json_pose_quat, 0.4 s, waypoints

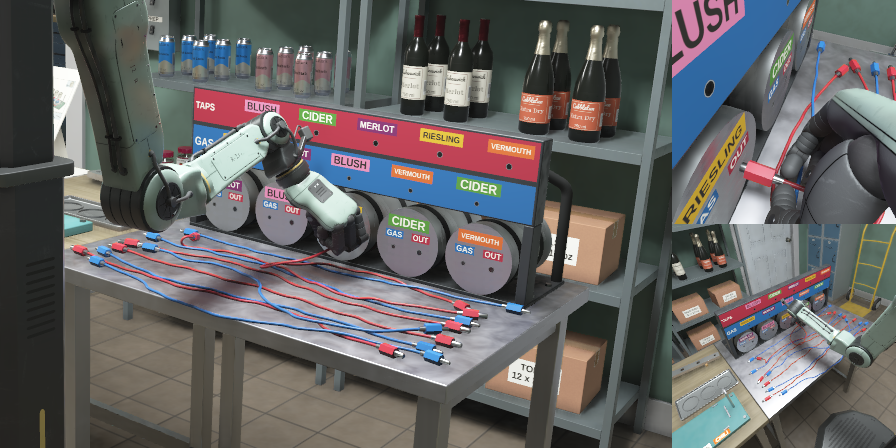R 650 -61 49, 45 11 -88, -1 -99 -13, 0, tips 22 43 129, 24 70 131, 8 52 89, -14 48 80. Base. Camera -859 -987 558, 82 51 -25, 54 -84 7
{"arm": {"position": [0.650, -0.061, 0.049], "rotation": [0.064, -0.970, 0.021, -0.232], "gripper": 0.000, "thumb": [0.022, 0.043, 0.129], "index": [0.024, 0.070, 0.131], "middle": [0.008, 0.052, 0.089], "ring": [-0.014, 0.048, 0.080]}, "base": [0.000, 0.000, 0.000]}

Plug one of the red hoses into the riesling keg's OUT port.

{"arm": {"position": [0.652, -0.062, 0.050], "rotation": [0.065, -0.971, 0.018, -0.228], "gripper": 0.001, "thumb": [0.022, 0.047, 0.127], "index": [0.025, 0.064, 0.128], "middle": [0.008, 0.052, 0.087], "ring": [-0.014, 0.048, 0.078]}}
